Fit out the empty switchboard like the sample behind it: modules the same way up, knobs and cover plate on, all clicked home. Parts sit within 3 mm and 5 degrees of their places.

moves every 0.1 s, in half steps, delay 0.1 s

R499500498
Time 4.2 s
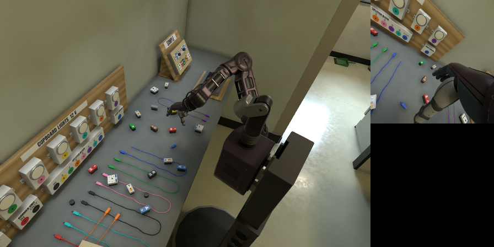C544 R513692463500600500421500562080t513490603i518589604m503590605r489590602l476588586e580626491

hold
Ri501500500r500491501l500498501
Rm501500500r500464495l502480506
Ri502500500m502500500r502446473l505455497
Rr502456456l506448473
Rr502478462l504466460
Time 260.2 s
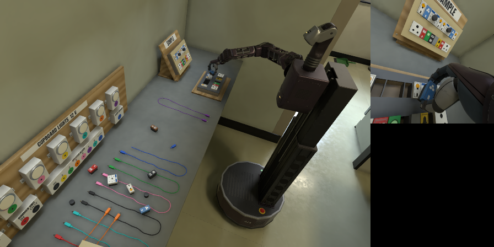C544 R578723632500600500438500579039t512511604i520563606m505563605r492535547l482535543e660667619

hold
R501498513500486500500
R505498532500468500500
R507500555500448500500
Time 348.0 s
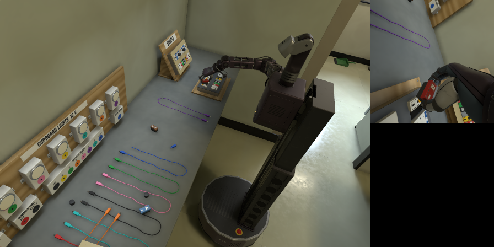C544 R574723605496595530401500488039t511513604i520565605m505565605r491536547l482535542e666673582

B481472455
Rt502512498 B486477465
B490483474
R496500499500500498500 B493489483
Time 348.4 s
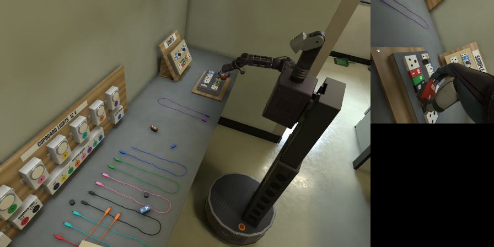C544 R606723620500595531400500501039t511513604i520565605m505565605r491536547l482535542e690673585

B497495492
hold
hold
hold
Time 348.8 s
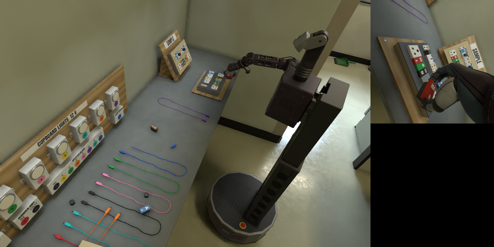C544 R609723621501595531400501503039t512513604i520565605m505565605r491536547l482535542e693673585

hold
hold
hold
hold
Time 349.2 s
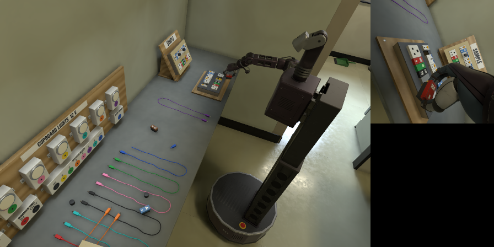C544 R609723621501595531400501503039t512513604i520565605m505565605r491536547l482535542e693673585

R485498511500510500500
R470500530500520500500
R451500552500534500500
R440504564502542500500
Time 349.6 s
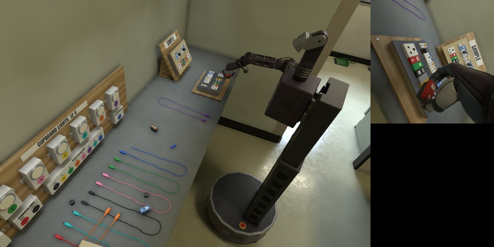C544 R605723626504595530401501512039t512513604i520565605m505565605r491536547l482535542e685678585

R445512557502538500500
R462522538502526500500
R484524517502514500500
R495520505
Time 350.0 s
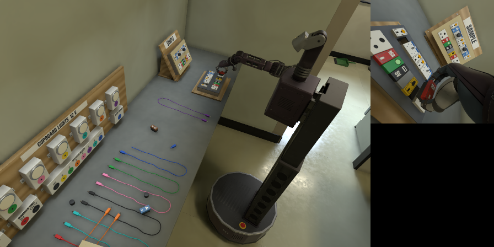C544 R596726636511595528406500534039t512513604i520565605m505565605r491536547l482535542e671683585

R500510498
R500504498
hold
hold
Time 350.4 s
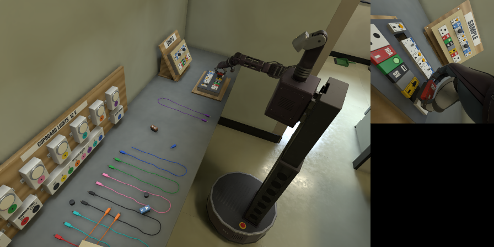C544 R596728636511595529406500535039t512513604i520565605m505565605r491536547l482535542e671684584

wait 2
R501500496500502500500t502512498
R501504496502502499500
R501512494502502499500
R501520494502502499500
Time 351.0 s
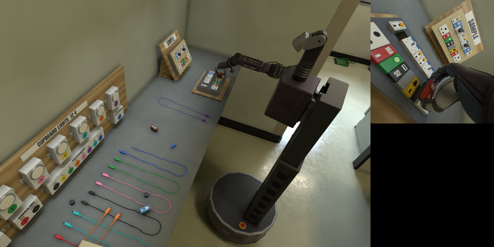C544 R596730636512595530407500536039t513513604i520565605m505565605r491536547l482535542e671685584

R501522496
R501520496500502500500
R500516498
R500508498
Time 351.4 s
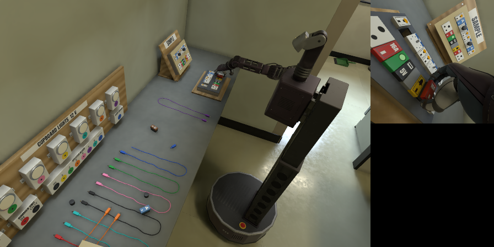C544 R596734636513595530407500538039t513513604i520565605m505565605r491536547l482535542e671687583

hold
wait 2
R499500498
hold
hold
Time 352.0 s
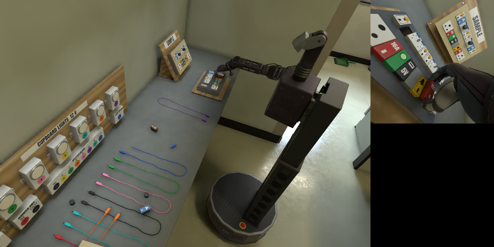C544 R596735636513595530407501538039t512513604i520565605m505565605r491536547l482535542e670687583

hold
R499502496
R499506496t501509499i500496500m500496500
Rt500503500i500499500m500499500
R500502498t500499500i500501500m500501500
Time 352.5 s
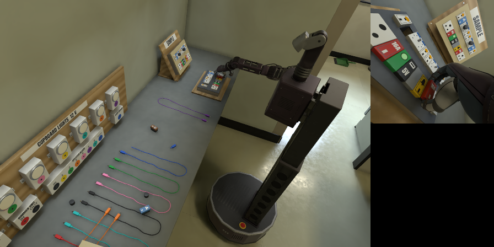C544 R596735636513595530407500538041t511513604i520566605m505566605r491536547l482535542e670687583

R500498498t501497500i500503500m500503500
R500492498t501496500i500504500m500504500
R500476498
R500466498500500502500t501507500i500493500m500494500r500498509l501498508
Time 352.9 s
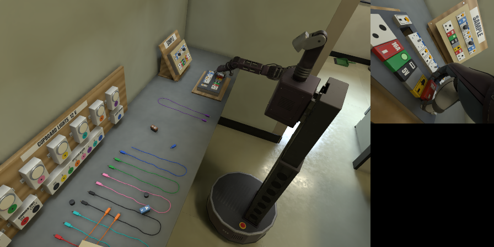C544 R596734636513595530407501538047t512509604i520570605m505570605r491536547l482535542e671686583

R500474500490500506500t501513500i500488500m500488500
R501490502479500509500i500488500m500488500
R503498503472500512500t500511500i500489500m500489500l500500502
R501500502472500514500t500502500i500499500m500498500
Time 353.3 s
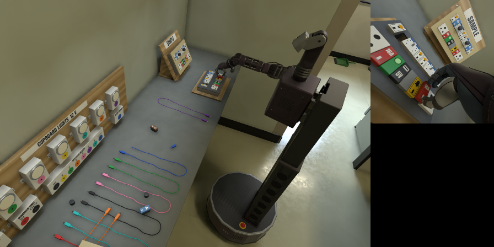C544 R596731636507598518407500538022t513522604i520557605m505557605r491534555l482533550e670684584

R501500502472500514500t500501500i500496500m500496500
R501502502474500512500t500500499i500499500m500499500
R502500500484500508500t500505499i500496499m500496499r500500499l500500499
R500502498t500501500i500499500m500499500r501500500l501500500
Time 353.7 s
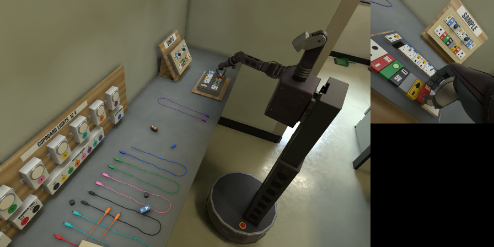C544 R596731636498600501407498538015t513525604i520553605m505553605r491534555l482533550e668684585

R501508496t500504499i500498499m500497499r500500499l500500499
R500516498t501508498i499496499m500496498r500500498l501500498
R500522498t501510497i499495498m500495498
R499530498i499496499r500500498l501500498
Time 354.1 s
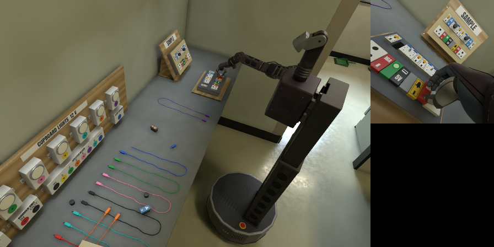C544 R596733636498600501407498538005t513531602i519549603m505549603r492534553l483533548e668685584

R496534499t501506499i500498500r500500498l501500498
R498528500r500500498
R500532498r500500498l500500498
R500538498t500502500i500499500r500500498l500500498
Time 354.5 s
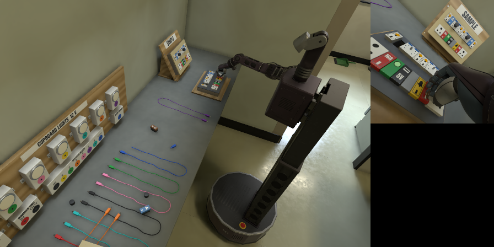C544 R596734636497600501408496538001t514534601i519548603m505548603r492534551l483533546e667686584

R500540498t500500501i500500501m500501501r500500498
R499532498t499499501
R500508498t499496502i501504502m500503502r500501500
R500490498t499491503i501507502m500506502r500500503l500500501
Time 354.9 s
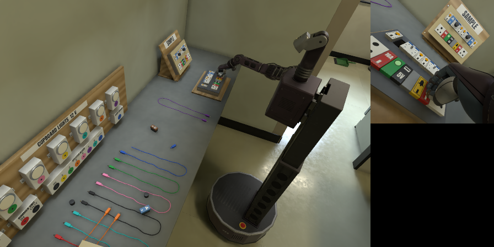C544 R596735636498600501407498538001t514534602i519547604m505548604r492534550l482533545e667686584

R500486498t499488503i501509502m500508502r500499503l500500504
Rt499490502i501508501r500499503
R499492496
Rr500500502l500500502
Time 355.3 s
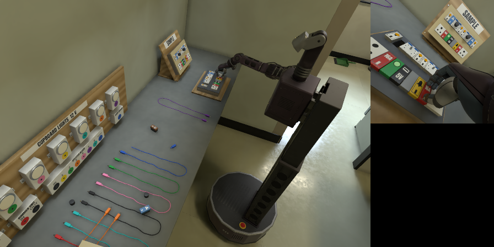C544 R596733636498600501407498538020t512523604i520556605m505556605r492533553l482533549e667685584

hold
hold
R501492496r500501501
R501480496t500494500i500505500m500506500
R500464498t500492500i500507500m500508500
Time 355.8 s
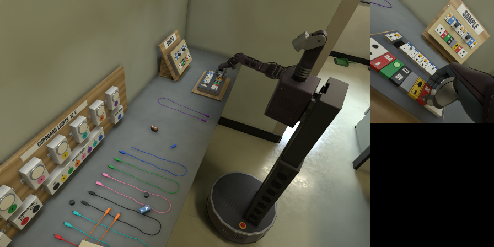C544 R596733636499600501407498538021t512523605i520556605m505556605r492534555l482532550e668685584

R499454498500500498500
R499456498
R500464498499498498500
R500478498
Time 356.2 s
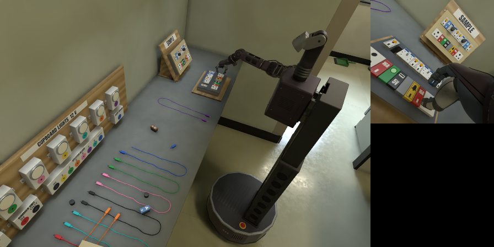C544 R596724636500600501407500538035t512515604i520563605m505564605r492534555l482533550e669681586

hold
hold
hold
B500502502
B502508509
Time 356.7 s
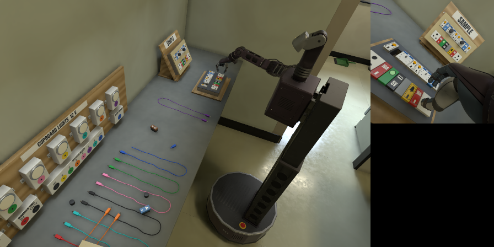C544 R596723636500600500407500537036t512515604i520563605m505564605r492534555l482533550e668681586

B503516520
B504525531
B505534541
B507541550
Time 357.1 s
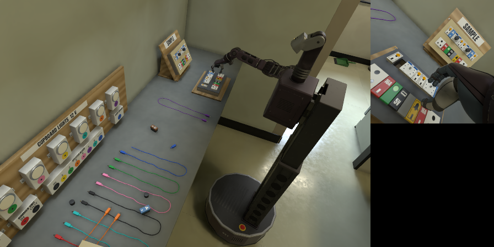C544 R579723626500600500405500531036t512515604i520563605m505564605r492534555l482533550e652681579

B507547558
B508553566
B508558571
B508562576
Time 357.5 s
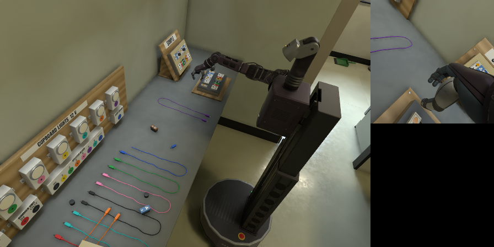C544 R539723594500600500401500513036t512515604i520563605m505564605r492534555l482533550e617681559

B508565579
B508565580
B508566581
B508566581
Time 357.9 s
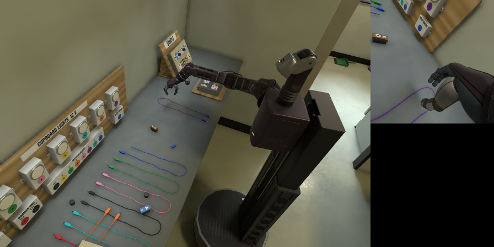C544 R491723533500600500401500486036t512515604i520563605m505564605r492534555l482533550e579681525

B508562577
B508559573
B508555568
B507549560
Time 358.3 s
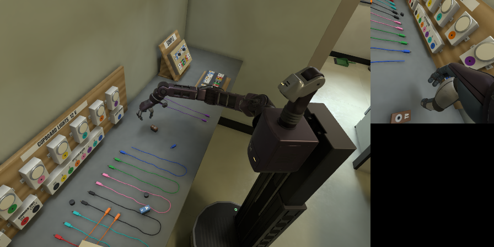C544 R467723481500600500406500467036t512515604i520563605m505564605r492534555l482533550e553681487

B506544554
B505536544
B505528535
B504520525
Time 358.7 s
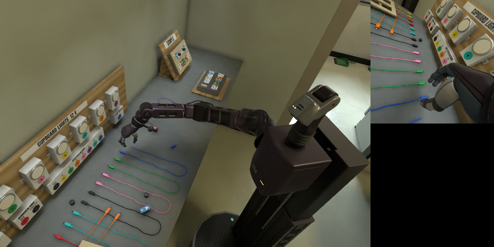C544 R456723439500600500412500453036t512515604i520563605m505564605r492534555l482533550e541681460

B502511514
hold
hold
hold
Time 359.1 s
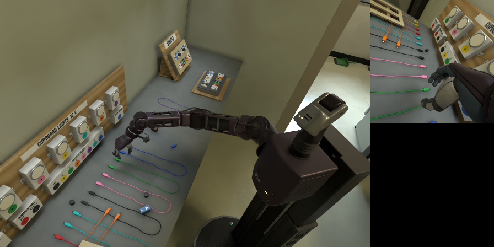C544 R455723429500600500413500450036t512515604i520563605m505564605r492534555l482533550e539681455

hold
hold
R514500477500486500500
R525502457500468500500
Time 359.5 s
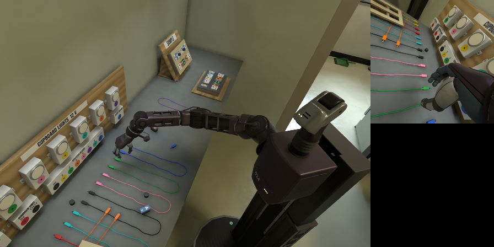C544 R455723429500600500414500450036t512515604i520563605m505564605r492534555l482533550e539681455

R543504424500444500500
R555504400500428500500
R562506385500418500500
R564506379500414500500e478506464
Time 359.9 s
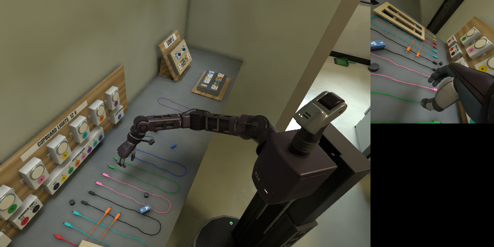C544 R464724413500600500441500419036t512515604i520563605m505564605r492534555l482533550e538684451

R566506378500412500500e468490462
R566504380500414500500e459474457
R565506382500414498500e453470446
R559510389500418498500e456470436
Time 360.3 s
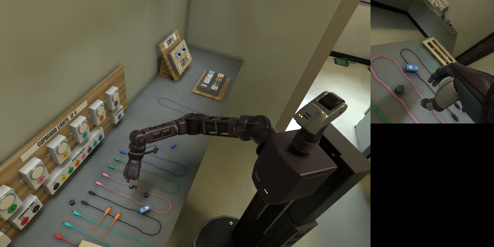C544 R477725388499600500499500400036t512515604i520563605m505564605r492534555l482533550e530680442

R548522411498434500500e463478438
R533536438500456500500e477488449
R520540470500478500500e487496468
R509534490e494498484
